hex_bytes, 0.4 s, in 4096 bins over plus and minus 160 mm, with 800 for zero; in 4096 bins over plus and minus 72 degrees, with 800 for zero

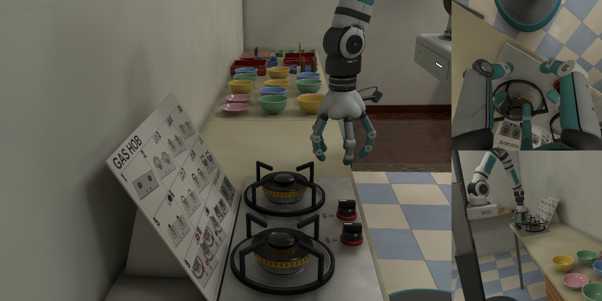R 251 407 1039, 1 100 -1, -52 0 -85, 82, tips 0 -49 147, 47 -15 147, 29 40 147, -29 39 147, -46 -15 147. Base. Camera 521, -2 35 94, 100 4 0

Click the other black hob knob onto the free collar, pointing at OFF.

5FD3EC67E7F57F87FF77B800800800800800800800800800800800800800800800800800800
